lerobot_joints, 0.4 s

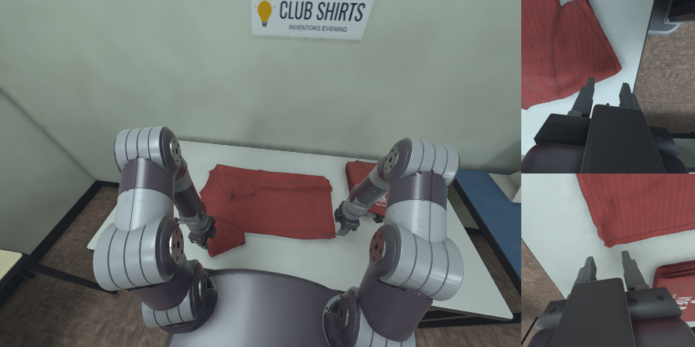R joints 11 32 26 107 1 15 -102, 396 -257 104, 1 0 -100, 100 0 1, 46. L joints 17 10 49 120 -9 0 -107, 266 252 103, 0 0 -100, -99 14 0, 45. Torso joints 727. Base. Camera 14 10 839, 64 10 -76, 15 -99 0
{"right_j1.pos": 11.4, "right_j2.pos": 32.2, "right_j3.pos": 26.0, "right_j4.pos": 106.5, "right_j5.pos": 0.6, "right_j6.pos": 14.7, "right_j7.pos": -102.0, "right_grip.pos": 49, "left_j1.pos": 17.2, "left_j2.pos": 10.5, "left_j3.pos": 49.3, "left_j4.pos": 120.2, "left_j5.pos": -8.6, "left_j6.pos": 0.3, "left_j7.pos": -106.8, "left_grip.pos": 48, "t1.pos": 727.4, "forward.pos": 0.0, "left.pos": 0.0, "turn_left.pos": 0.0}

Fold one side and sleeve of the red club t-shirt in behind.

{"right_j1.pos": 11.3, "right_j2.pos": 32.5, "right_j3.pos": 25.9, "right_j4.pos": 106.2, "right_j5.pos": 0.5, "right_j6.pos": 14.9, "right_j7.pos": -101.9, "right_grip.pos": 49, "left_j1.pos": 17.0, "left_j2.pos": 10.8, "left_j3.pos": 49.1, "left_j4.pos": 120.0, "left_j5.pos": -8.5, "left_j6.pos": 0.5, "left_j7.pos": -106.7, "left_grip.pos": 48, "t1.pos": 727.4, "forward.pos": -30.1, "left.pos": -6.0, "turn_left.pos": -0.1}
